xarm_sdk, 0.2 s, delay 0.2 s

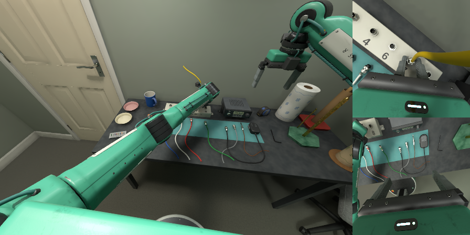R 621 -309 349, 0 0 -100, 0 -100 0, 110. L 820 -54 59, 44 24 -86, 49 -87 0, 25. Camera 138 7 598, 71 9 -70, 12 -99 0
right.set_servo_cartesian([621.0, -309.0, 349.1, -179.9, 0.1, 0.0])
right.set_gripper_position(850)
left.set_servo_cartesian([820.2, -54.2, 59.1, 179.9, -30.2, 29.2])
left.set_gripper_position(192)

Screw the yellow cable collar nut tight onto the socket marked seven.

right.set_servo_cartesian([621.1, -308.5, 349.3, -180.0, 0.1, 0.0])
left.set_servo_cartesian([819.6, -53.4, 59.2, 179.9, -30.1, 20.3])
left.set_gripper_position(107)
